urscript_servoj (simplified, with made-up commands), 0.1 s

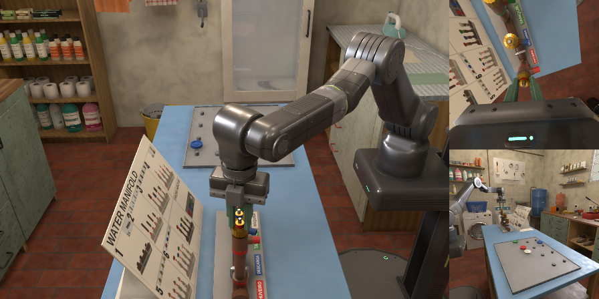R joints -46 58 32 0 90 152, 592 458 234, 0 0 -100, -96 27 0, 23. Torso joints 496. Base. Camera 602 1077 791, 2 -85 -52, -100 -1 -3
servoj([-0.8028, 1.0080, 0.5602, 0.0006, 1.5738, 2.6517])
rq_move(203)
set_torso([0.496])
set_base([0.000, 0.000, 0.0000])

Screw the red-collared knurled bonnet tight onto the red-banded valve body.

servoj([-0.8027, 1.0060, 0.5541, 0.0001, 1.5834, 2.4510])
set_base([0.000, 0.000, -0.0005])
